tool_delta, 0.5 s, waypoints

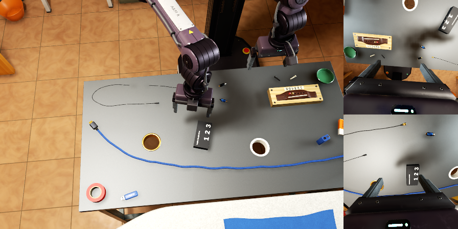R 54 915 422, -1 100 -8, 99 0 -16, 100. L 301 831 551, 0 100 0, -100 0 -9, 110. Camera 1027, -1 91 41, 100 2 0

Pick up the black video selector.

R461547499500509504500 L499500501
